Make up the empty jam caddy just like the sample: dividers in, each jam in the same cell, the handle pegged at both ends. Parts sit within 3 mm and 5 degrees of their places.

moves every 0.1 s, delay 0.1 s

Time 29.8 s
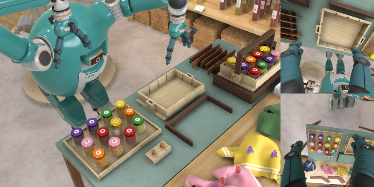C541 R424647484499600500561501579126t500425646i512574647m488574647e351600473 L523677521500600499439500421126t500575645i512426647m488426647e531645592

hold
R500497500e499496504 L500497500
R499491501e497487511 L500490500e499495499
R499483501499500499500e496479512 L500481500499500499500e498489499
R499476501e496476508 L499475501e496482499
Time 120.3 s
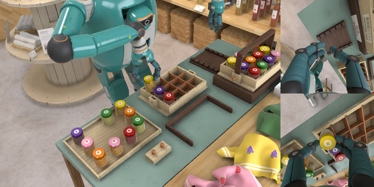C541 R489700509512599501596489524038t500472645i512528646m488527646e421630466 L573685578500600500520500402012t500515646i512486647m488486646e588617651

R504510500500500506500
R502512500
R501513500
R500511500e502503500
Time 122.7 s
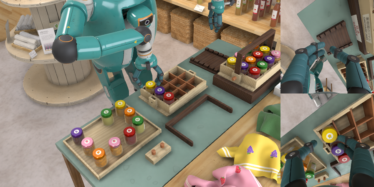C541 R489702504504600501598496521054t500464645i512535646m488536646e425631466 L573685578500600500520500402012t500515646i512486647m488486646e588617651

R487492449499512500500m500499500
R486496449500512501500
R486498450500511500500
R486499451500511500500
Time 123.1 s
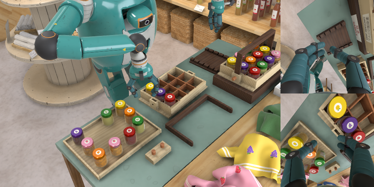C541 R483700483504600501600496504054t500464645i512535646m488535646e412626467 L573685578500600500520500402012t500515646i512486647m488486646e588617651

R486500452499511500500
R487501457499510500500
R489500464500508500500e493495502
R493500474500506500500
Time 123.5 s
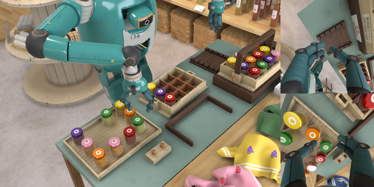C541 R478700464504600500599496489053t500464645i512535646m488535646e404625469 L573685578500600500520500402012t500515646i512486647m488486646e588617651

R496499482499504500500
R498499491
R499500498
hold
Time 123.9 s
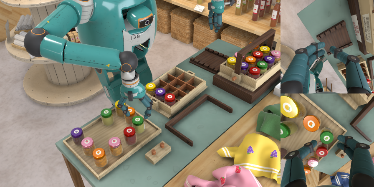C541 R477699457504600499599496484053t500464645i512535646m488535646e403624469 L573685578500600500520500402012t500515646i512486647m488486646e588617651

hold
R499509500500501500500
R499517499
R499520500
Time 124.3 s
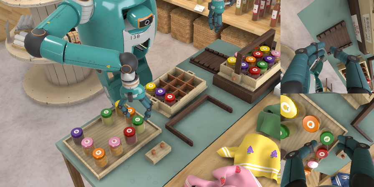C541 R476702457504600499598496483053t500464645i512535646m488535646e403624469 L573685578500600500520500402012t500515646i512486647m488486646e588617651

R500517500
R500510500
hold
hold
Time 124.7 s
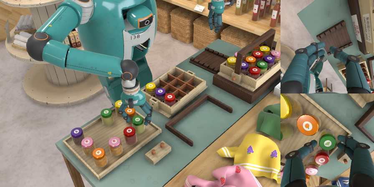C541 R476708457504600499598496483053t500464645i512535646m488535646e404628468 L573685578500600500520500402012t500515646i512486647m488486646e588617651

hold
Rt500505500i500495500m500495500
hold
Rt500505500m500495500
Rt500505500i500495500m500495500
Rt500505500i500495500m500495500
Rt500500501m500495500
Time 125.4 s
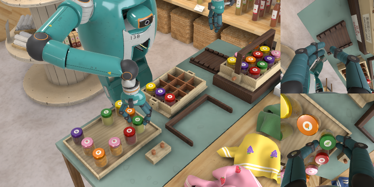C541 R476708457504600499598496483042t500470645i512529646m488529647e404628468 L573685578500600500520500402012t500515646i512486647m488486646e588617651

Rt500505499i500496499m500496499
Rt500517495i500489497m500489497
Rt500527489i500482494m500482494
Rt500528489i500480494m500480494
R500496500t500528489i500478493m500478493
R500488500
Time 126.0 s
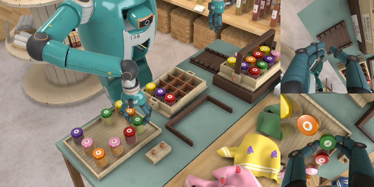C541 R476708457504600499598496483038t500472645i512528646m488527646e404628468 L573685578500600500520500402012t500515646i512486647m488486646e588617651

R501477500
R501468501
R505465504501495501500
R512469510502486501500
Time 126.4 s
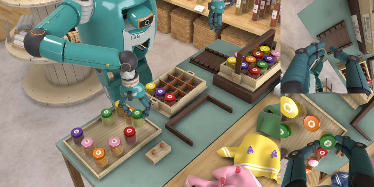C541 R477697457504600499599496484038t500472645i512528646m488527646e402624469 L573685578500600500520500402012t500515646i512486647m488486646e588617651

R520478517502478502500
R525487521502474502500e526497495
R528493522503472502500
R528497523503472502500
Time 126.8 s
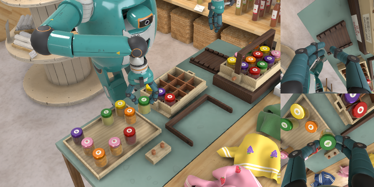C541 R485688465501600503598498517038t500472645i512528646m488527646e409622468 L573685578500600500520500402012t500515646i512486647m488486646e588617651

R527500524503472503500
R528499524503472502500
R529499524503472502500
R528500524503472502500
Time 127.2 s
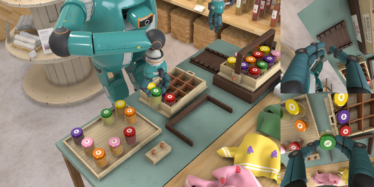C541 R497688476495600507582500557038t500472645i512528646m488527646e424624466 L573685578500600500520500402012t500515646i512486647m488486646e588617651

R528500524503471502500
R528500524503471502500e538501505
R528501523503472502500
R527502523503473502500
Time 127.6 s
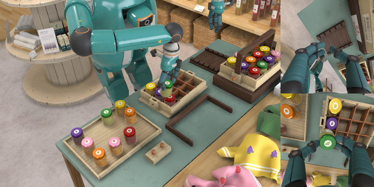C541 R509688486489599509551498586038t500472645i512528646m488527646e441626468 L573685578500600500520500402012t500515646i512486647m488486646e588617651

R525502522502474501500
R522503519502477501500
R517504514502483501500
R512504510501488500500
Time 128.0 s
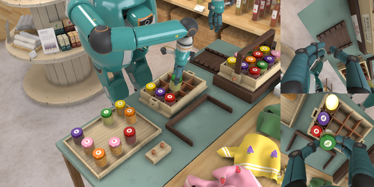C541 R519690495483598507517495599038t500472645i512528646m488527646e455628473 L573685578500600500520500402012t500515646i512486647m488486646e588617651

R506502506500493500500
R502501502500497500500
R500500500
hold
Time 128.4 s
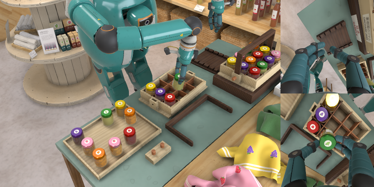C541 R521691497482598506507495600038t500472645i512528646m488527646e460629475 L573685578500600500520500402012t500515646i512486647m488486646e588617651

hold
R501499497501497499500
R502499493501495499500
R502502494
R501507499500499500500
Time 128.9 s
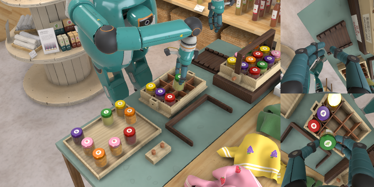C541 R522691496483598507504494600038t500472645i512528646m488527646e460629474 L573685578500600500520500402012t500515646i512486647m488486646e588617651

R500512501
R500515500
R500514500
R500510500
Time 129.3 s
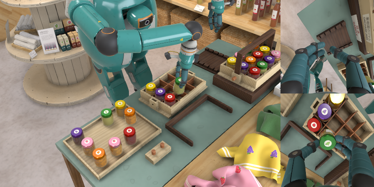C541 R522695495483598507503494600038t500472645i512528646m488527646e460632475 L573685578500600500520500402012t500515646i512486647m488486646e588617651

R501506500
R502503500500500499500
R500501500500500495500e492497497
R496500500500500492500
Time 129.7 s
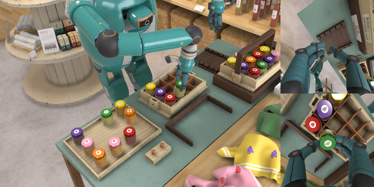C541 R522699495484598507503494600038t500472645i512528646m488527646e460634475 L573685578500600500520500402012t500515646i512486647m488486646e588617651

R493502500500500490500
R493506500500500491500
R495508500500500493500
R497511501500500495500
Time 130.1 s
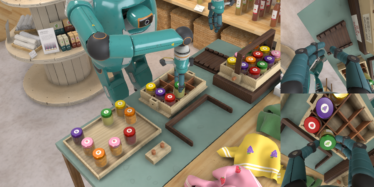C541 R520700495496600506502494600038t500472645i512528646m488527646e452634471 L573685578500600500520500402012t500515646i512486647m488486646e588617651

R498513500
R499512499
R500510500
R500507500
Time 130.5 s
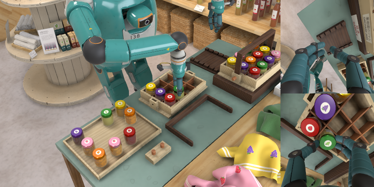C541 R520705495501600506502494600038t500472645i512528646m488527646e449637471 L573685578500600500520500402012t500515646i512486647m488486646e588617651

R500503500
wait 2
Rt500514496i500488497m500489497
Rt500500501i500499500m500499500
Rt500499500i500501500m500501500
R500500500t500498500i500503500m500503500
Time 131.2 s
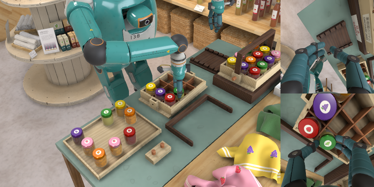C541 R520707495501600506502494600040t500471645i512528646m488528647e449638471 L573685578500600500520500402012t500515646i512486647m488486646e588617651

Rt500497499i500504500m500504500
Rt500495500i500506500m500506500
Rt500494500
Rt500496500i500503500m500503500
Rt500498500
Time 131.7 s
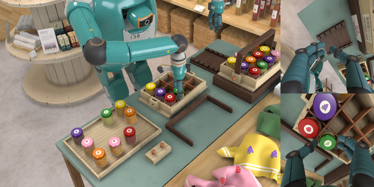C541 R520707495501600506502493600052t500465645i512534646m488534647e449638471 L573685578500600500520500402012t500515646i512486647m488486646e588617651

hold
R499496499
R497489498
R488485494500501500500
R475487489500503500500
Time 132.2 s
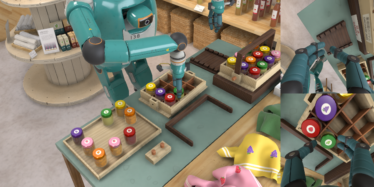C541 R519704495501600506502494600054t500464645i512535646m488535647e448637470 L573685578500600500520500402012t500515646i512486647m488486646e588617651

R463490483500504500500
R454492480500505501500e454487492
R451494477499506501500
R451497477499506501500
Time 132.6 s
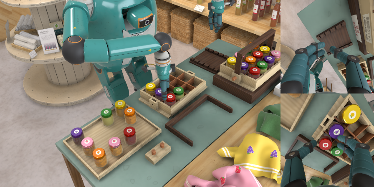C541 R502700487501600505509495599054t500463645i512535646m488535647e433632467 L573685578500600500520500402012t500515646i512486647m488486646e588617651

R452499477500505501500
R452500477500505500500
R455500478500505500500
R460500481500504501500
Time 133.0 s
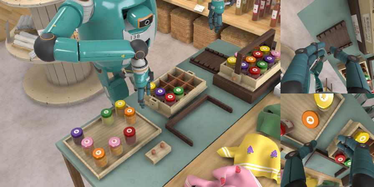C541 R481699476501600504517495598054t500464645i512535646m488535647e410628467 L573685578500600500520500402012t500515646i512486647m488486646e588617651

R468500485500503501500
R478500490499503500500
R487500494
hold
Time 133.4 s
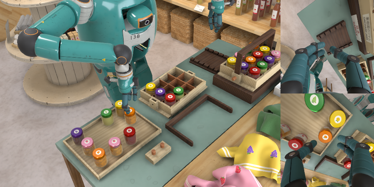C541 R469699470501600504522496598054t500464645i512535646m488535647e397624471 L573685578500600500520500402012t500515646i512486647m488486646e588617651

R499500499
hold
hold
R501509499500500501500
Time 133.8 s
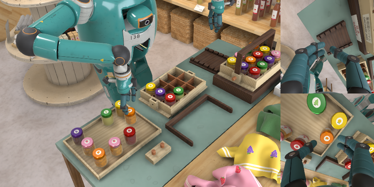C541 R468699470501600504522496598054t500464645i512535646m488535647e395624471 L573685578500600500520500402012t500515646i512486647m488486646e588617651

R501517499e506505497
R500519499
R500515499
R500510500
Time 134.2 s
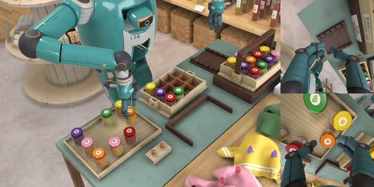C541 R469706470500600504522496598054t500464645i512535646m488535647e397626470 L573685578500600500520500402012t500515646i512486647m488486646e588617651

hold
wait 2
Rt500505500i500495500m500495500
hold
Ri500495500m500495500
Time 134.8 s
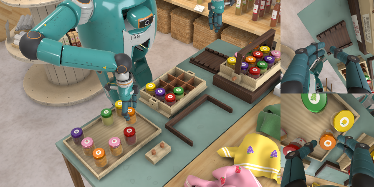C541 R469707470501600504522496598050t500466645i512533647m488533647e397627470 L573685578500600500520500402012t500515646i512486647m488486646e588617651

Rt500505500i500495500m500495500
Ri500495500m500495500
Rt500505500i500495500m500495500
Rt500504499i500496499m500496499
Rt500515496i500489497m500489497
R500500500t500525491i500481494m500481494
Rt500528489i500479493m500479493
R500495500t500528489i500478493m500478493
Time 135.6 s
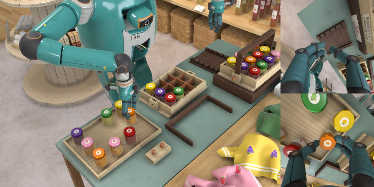C541 R469707470500600504522496598038t500472645i512527646m488527646e397627470 L573685578500600500520500402012t500515646i512486647m488486646e588617651

R500487500
R500476500
R500465500
R508462507500499500500
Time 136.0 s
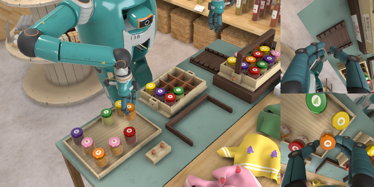C541 R469700470501600503522497598038t500472645i512527646m488527646e396625471 L573685578500600500520500402012t500515646i512486647m488486646e588617651

R521467518498497500500
R532477528497496501500e532496491
R539488534496495501500e543501489
R541495536496494501500e550505489
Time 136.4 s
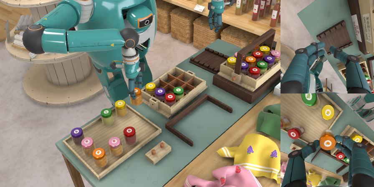C541 R478688478500600500517500599038t500472645i512527646m488527646e403621469 L573684578500600500520500402012t500515646i512486647m488486646e588617651

R541500537496494501500e553508491
R541500537496494500500e557506496
R541499537496494500500
R537502534496495501500
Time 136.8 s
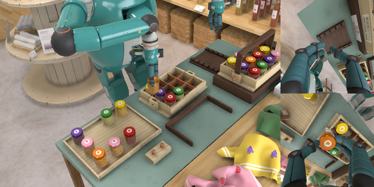C541 R496687494499600493508507599038t500472645i512527646m488527646e426623466 L573685578500600500520500402012t500515646i512486647m488486646e588617651

R533503529497496500500
R526505523498496500500
R518505516498497500500
R510503509
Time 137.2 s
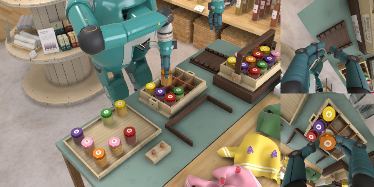C541 R509689506499599489502511599038t500472645i512527646m488527646e447626470 L573685578500600500520500402012t500515646i512486647m488486646e588617651

R504501504
hold
hold
R499505500499500499500
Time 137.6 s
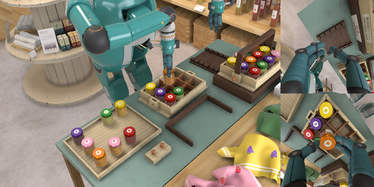C541 R510690508499599488501512599038t500472645i512527646m488527646e451627471 L573685578500600500520500402012t500515646i512486647m488486646e588617651

R498510499498500499500
R498514499
R499515500
R500514500
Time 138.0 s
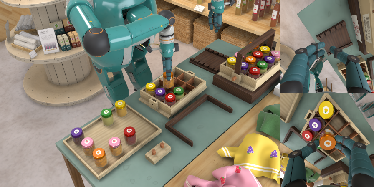C541 R510695507500599487501513599038t500472645i512527646m488527646e451629471 L573685578500600500520500402012t500515646i512486647m488486646e588617651

R500510500
R500506502
hold
R500501499504500499500
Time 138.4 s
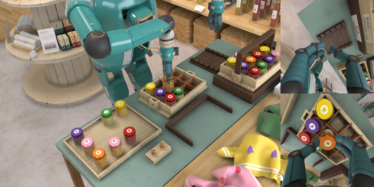C541 R510699508500599487501513599038t500472645i512527646m488527646e451632471 L573685578500600500520500402012t500515646i512486647m488486646e588617651

R500501495508500499500
R499503493510500500500
R500505494509500500500
R500509495507500499500
